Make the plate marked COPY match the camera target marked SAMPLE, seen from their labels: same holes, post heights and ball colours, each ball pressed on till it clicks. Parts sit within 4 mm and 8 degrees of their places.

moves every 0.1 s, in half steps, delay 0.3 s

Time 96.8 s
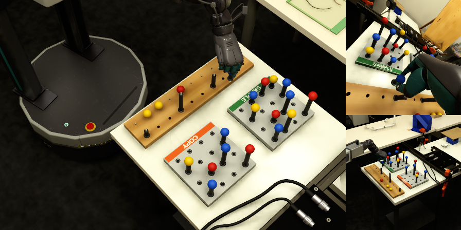C558 R540777462500600500536500407004t517530622i515565623m507533570r492529564l483531556e505723497

R449506404
R449506404i501493499
R447508405
R446510403
R448510407
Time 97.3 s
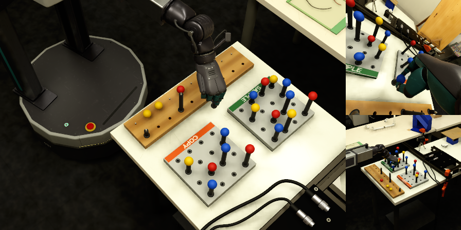C558 R526778436500600501536501407004t516530622i515566623m507533570r492529564l483531556e493724475

R451510414
R459512426
R473514448
R484516470
R494512487
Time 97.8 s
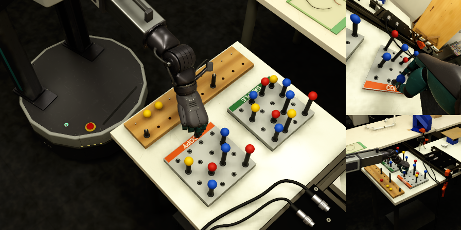C558 R512780411500600501536501407004t516530622i515566623m507533570r492529564l483531556e482727454

R498508497500498500500
R500504500
R500504500t499509497
hold
hold
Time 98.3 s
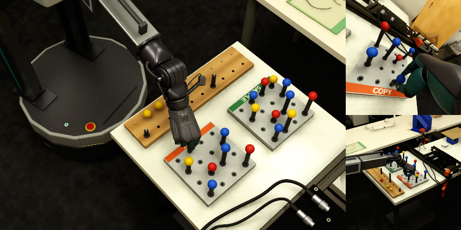C558 R508784404500600500536500407004t516530622i515566623m507533570r492529564l483531556e479730447

hold
hold
hold
R500504500
R500508500
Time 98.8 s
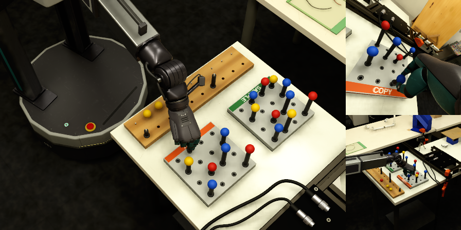C558 R508784404500600500536500407005t515530622i515566623m507533570r492529564l483531556e479730447

R500512500
R500510500
hold
R502500499
hold
Rt502510497
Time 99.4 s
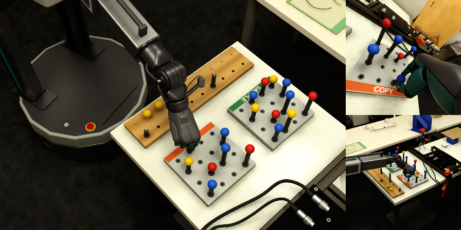C558 R508786404500600500536500407005t515530622i515566623m507533570r492529564l483531556e479732447

hold
R500504500t501505499i501496500
R501514502t499500500i500501500r500500501l500500501
R501516502t499499500r500500501l500500501
Rr500500499l500500499
Rt500499500i500501500r500500499l500500499
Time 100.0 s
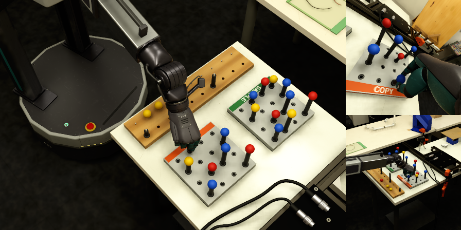C558 R508787404500600500536500407005t516530622i515566623m507533570r492529564l483531556e479732447

Rt500499500
R500494500t500495500i500506500m500500501r500500501l500500501
R500482500t500492500i500508500m499502505r500499505l500500506
R493472507500504500500t500494500m499501510r499501509l500501510
R480464519500510500500m499500509r499501507l500500506
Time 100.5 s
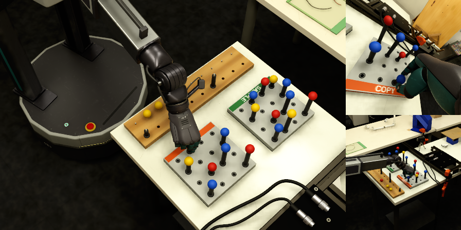C558 R508788404500600500536500407008t515527622i515568623m507533570r492529564l482531556e479734447

R461468538500518500500m500501509r499501505l500501507
R442484556500526500500m500502507r500501503l500501506
R433500565500532500500r500501503
R432510566500532503500r500501503
R430516567501532502500m500501502r500501502l500501502
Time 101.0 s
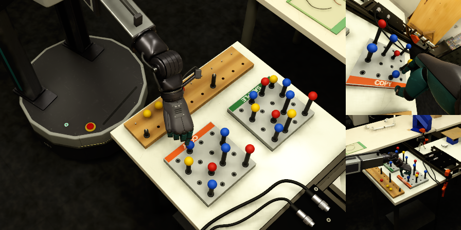C558 R502781410500600500527500404019t515521622i515576623m507534582r491529573l482531566e476727453

R431520569501532502500r500501502
R435520564501530502500
R442520556501526502500l501500501
R454522542501520502500
R474520526501514502500
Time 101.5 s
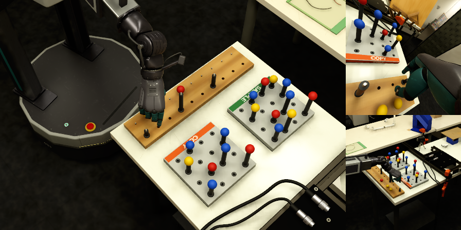C558 R483784428500600500498500400020t515520622i515576623m507536587r492531578l481532570e465729472

R489518513
R496512505
R500508500
hold
hold
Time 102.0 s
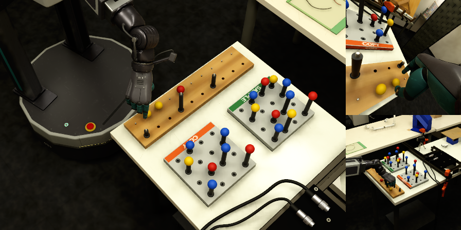C558 R474789437500600500485500401020t515520622i515576623m507536587r492531578l482532570e459732482

hold
R500520500t501503500i500490499
R498538501t500507500i500489499
R500536500t500510500
R500522497t500510500i500497500
R500510497t500504500
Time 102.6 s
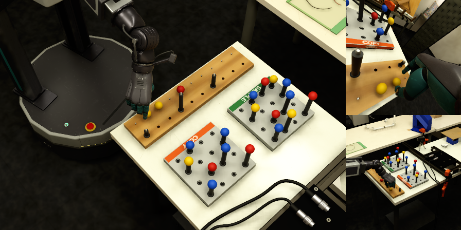C558 R474791437500600500485500401019t515521622i515574623m507536587r492531578l482532570e459734482

R500504500t500501499m500500499r500500499
Rt501502498i501495499m500498496r500499496l501499497
Rl501499496
Rt501507499i501492499m500498496r500499496
Ri500494499m500498496r500499496l501499496
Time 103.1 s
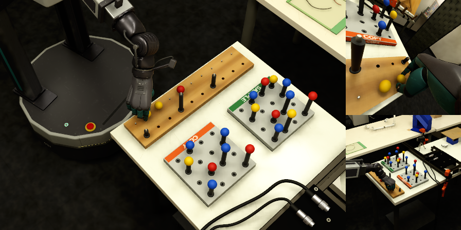C558 R474796437500600500485500401008t515529622i515567623m507536587r492531578l482532570e459739482

Rm500498496r500499496
Ri501494499m500499496r500499496l501500497
R500494497t500507498m500499497r500499496l501500498
R502486496
R502472489m500500497r500500497l501501499
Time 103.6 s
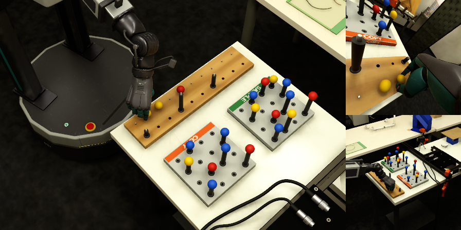C558 R474796437500600500485500401006t515528622i515565623m507533581r492530573l483530565e459739482

R502462479
R501458457500502500500
R502462437
R500470431
R502480437
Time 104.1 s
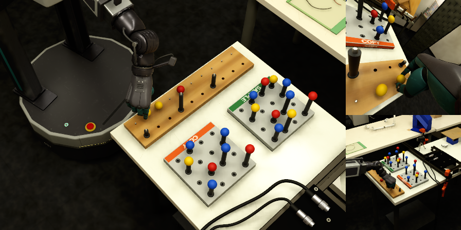C558 R474791435500600500485500401005t515529622i516565623m507533576r492529569l483531561e459734480

R500492456
R500506476
R500510490
R502508496
R502506499
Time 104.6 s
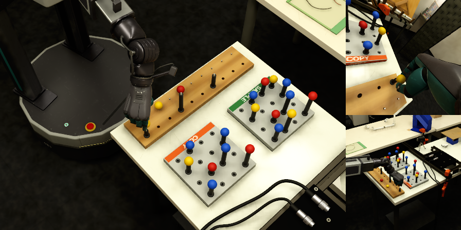C558 R475784420500600501484500401005t515529622i516565623m507533576r492529569l483531561e461729466

hold
hold
hold
R500506500
R498512501
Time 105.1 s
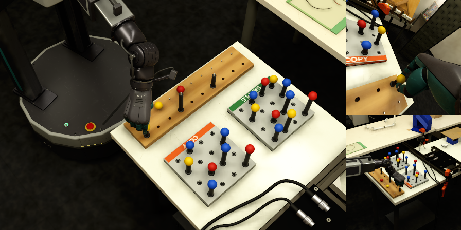C558 R475785418500600500484500401005t515529622i516565623m507533576r492529569l483531561e461730465

R500514500
R500510500
R502506499
hold
hold
hold
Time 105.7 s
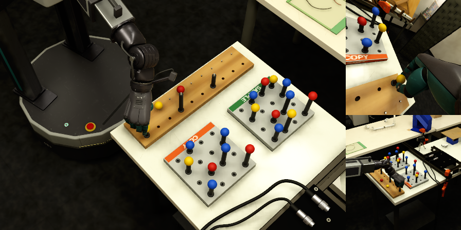C558 R474788419500600500484500401005t515529622i516565623m507533576r492529569l483531561e461732465

R500502500t501514496i502485497m500500501
R500504500t503525490i504474492m500501500r499500498
R502506499t504533484i506465486m500500498r499500497l500500499
R502508499t504534484m500499496r500500496l500500498
R502512499t505534484i507465486m500499496r500500496l501500497
R499516498m500500496r500500496l501500498
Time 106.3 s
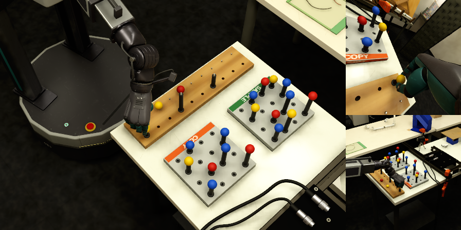C558 R474788419500600500484500401004t515529622i515564622m507533576r492529569l483531561e461733466

R499518498i506466486
R502522499
hold
R502518499
R500502497
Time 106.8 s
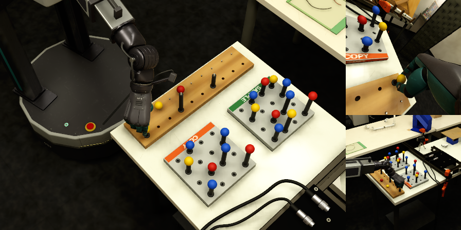C558 R474789419500600500484500401003t515530622i516564623m507533571r492529565l483531557e461734465

R499484498
R500482500
R500486500
hold
hold
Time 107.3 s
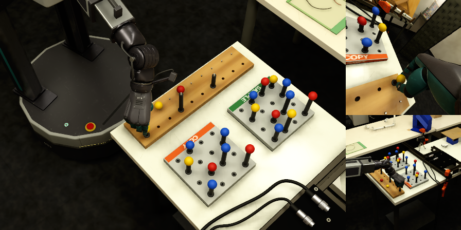C558 R474787418500600500484500401003t515530622i516564623m507533571r492529565l483531557e461733465

hold
R502492499t504528488i505472490r500500498l501500499
R504484499t503524491i503477493m500499499
R517472500t502520493i503481495
R537466501t502518494i503483496
R569470500t502516495i503485497
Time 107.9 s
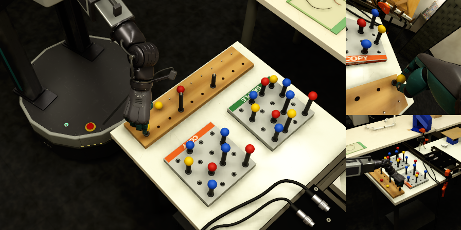C558 R474786418500600500484500401003t515530622i515564622m507533570r492529565l483531557e461731465

R596484500t502515495i502486497
R609496501t502514496i501488498
R612504502i501490498
R612508502t501513496i501490498
R609510501i501491498
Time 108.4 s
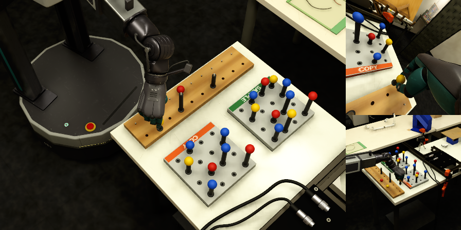C558 R488779419500600500484500401004t515529622i516564623m507532570r492529564l483531556e473725465

R599512501
R584514501
R559516500
R533516498
R514512500t501512496i501491498
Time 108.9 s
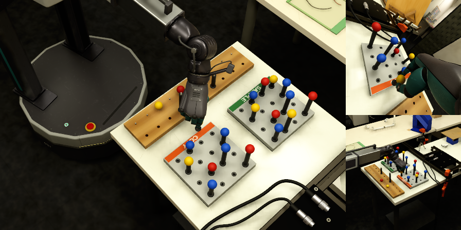C558 R517781419499600500484500401004t515529622i516564623m507532570r492529564l483531556e499727463

R504506499
R499504498
hold
R499502498
hold
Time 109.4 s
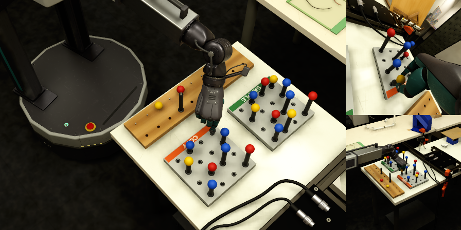C558 R526784420500600500484500401005t514528622i515564622m507532570r492529564l483531556e508730462

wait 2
R500502500
R503504500
R503508500
R500512500
R500510500
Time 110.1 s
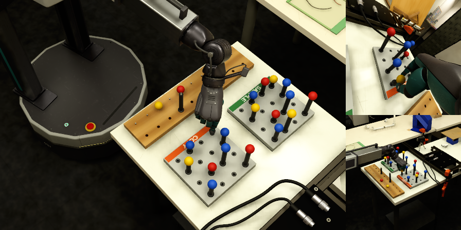C558 R526785420500600500484500401005t514528622i515564622m507532570r492529564l483531556e507731462

hold
hold
R499500498
Rt501510498i501494499
R499508498t500503499i500498499
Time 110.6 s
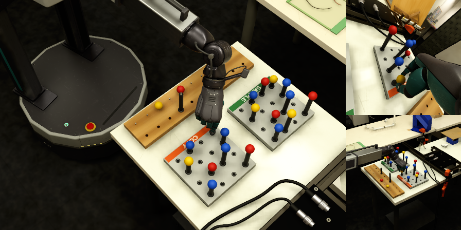C558 R526787420500600500484500401005t514528622i515564622m507532570r492529564l483531556e508732462

R500516497t500499500i500501500r500500499l501500500
R502514499r500500501l500500501
Rt500499500i500501500r499500500l500500501
R500500500i500501500r499500500l500500501
R499498498t500497500i499503500r500500499l500500499
R499488498t500494499i499508500m500500504r500500503l500500504
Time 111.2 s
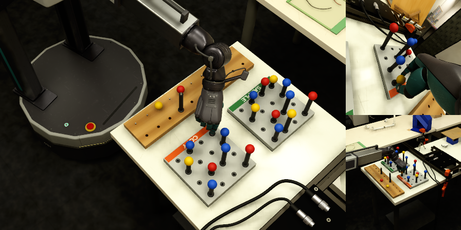C558 R526789420500600500484500401007t514527622i515565623m507532570r493529564l483531556e508734462

R498476501t501493499i500509500m500501506r500501506
R488464518500498500500t501496500m500502512l500501507
R476456539500494500500i500503500m499502510r499502509l500501509
R464454560500492500500m500501505l500501506
R458458572500490500500m500501503r499501506l500501504
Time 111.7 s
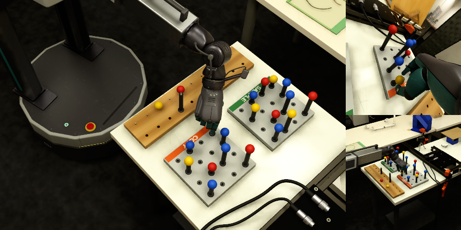C558 R526786420500600500484500401016t514522622i515572623m507532573r492529567l482531559e507732462

R454464580501490502500m500501503r500501503l500501502
R452468581501490502500l500501502
R450476582500490500500m499501503l500500503
R449490583500490500500m500501502l500500503
R454518577501490502500m500501502l500500501
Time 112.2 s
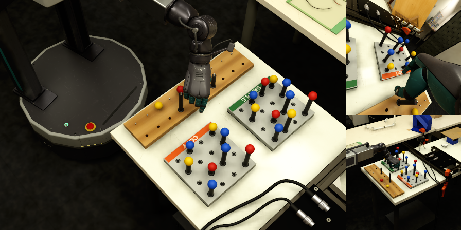C558 R516775436500600499491499400020t515520622i515576623m507534583r491531577l482532567e495722478

R460546568503492500500l500500501
R474564546503494500500m500501501
R487570524
R496558508
R498538501
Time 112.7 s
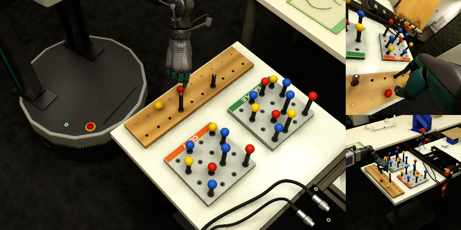C558 R503776457500600499500499400020t515520622i515576623m507536586r492532578l482532570e479723498

R499520498
R499510498
R499506498
hold
hold
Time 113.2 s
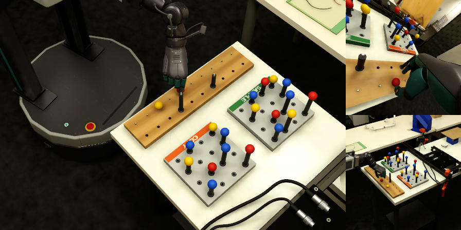C558 R501789460500600499501499400021t515520622i515576623m507536587r492532578l482532570e477733501

hold
R502518499t500504500i500497500
R500534500t500507500i500493500
R500534500t500510500i501490500
R499522498t500510500i501490499
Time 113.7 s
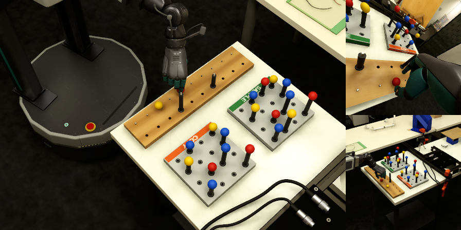C558 R501790460500600500501500400021t515520622i515575623m507536587r492532578l482532570e477733501

R500512497t500504499i500495500m500500499r500499499l501500499
Rt500505498i500495499m500498496r500499496l501499497
Rt500506497i500494499l502499496
Rt501506498m500498496r500499496l501499496
Ri501495499m500498496r500499496l501499496
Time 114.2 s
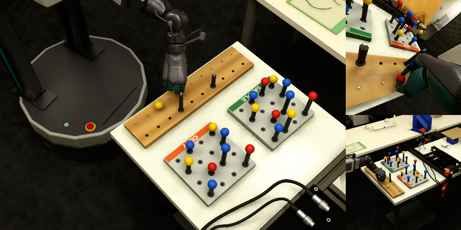C558 R501796460500600500501500400008t515528622i515566623m507536586r492531578l482532570e477739501

Rm500498496r500499496
Rm500499496r500499496l501500497
R500500500r500499496
R500494500
R502484499m500500497r500500497
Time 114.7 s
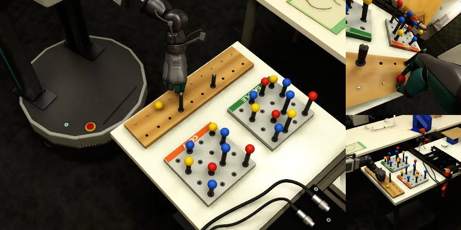C558 R501796460500600500501500400005t515529621i516566622m507533580r492530572l483530564e478739501

R512470499
R524460503
R545454508
R564452511
R575454513
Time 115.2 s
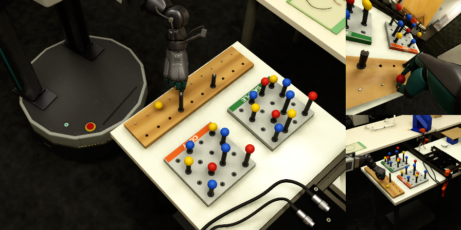C558 R503791461500600500501500400006t515529621i516566622m507533576r492529569l483531561e478736501

R578458513
R570464512
R561472510
R545486508
R527500503
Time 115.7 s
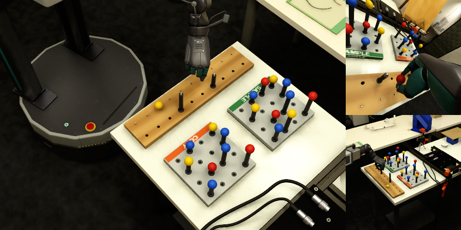C558 R520779464499600500501500400006t515529621i516566622m507533576r492529569l483531561e493726502

R512508499
R503508498
R499506498
hold
hold
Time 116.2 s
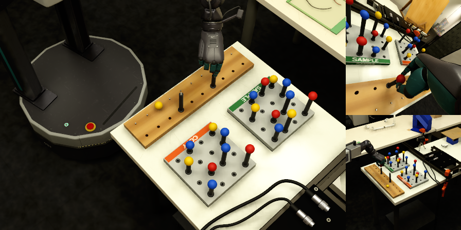C558 R529777466499600500501500400006t515529621i516566622m507533576r492529569l483531561e503724503

hold
R500504500
R500508500
R499512498
R499512498
hold
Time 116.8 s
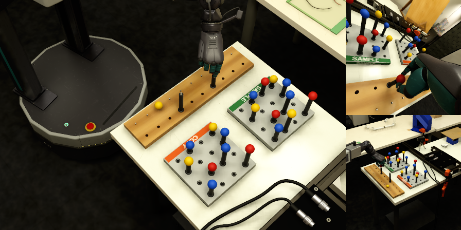C558 R529779466500600500501500400006t515529621i516566622m507533576r492529569l483531561e502725503

hold
hold
R500502497t501513496i501487497m500500501
R500506497t503524491i504475493m501500500
R500506500t504532486i506466488m500500498r500500497l501500499
R500506500t504532485i506467487m500499496r500500496l501500498
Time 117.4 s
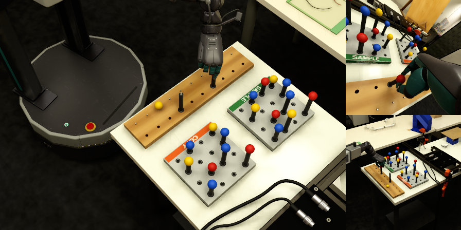C558 R528780466500600500501500400005t515529621i516566622m507533576r492529569l483531561e502726503

R499512498i505467487m500499496l501500497
R500516497m500500496r500500496
R502518499r499500496
R502520499
hold
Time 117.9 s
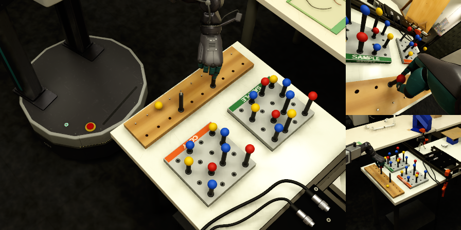C558 R528781466500600499501499400003t515530621i515564622m507532572r492529566l483531558e502727503

R499516498
R499500498
R500484500
R502480499r500500498l500501500
hold
R499494498
